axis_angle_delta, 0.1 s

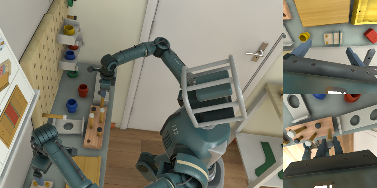R 497 -163 167, 4 1 -100, 28 -96 0, 22. L 511 328 243, 0 0 -100, 0 100 0, 110. Base. Camera 228 693 1133, 6 -69 -72, -94 -28 18

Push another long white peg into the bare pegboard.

right position: 1.8 0.3 1.1; rotation: 0.27 -0.96 0.00 9.8; gripper: 0.2
left position: 0.0 0.0 0.0
base: 0.0 0.0 0.0
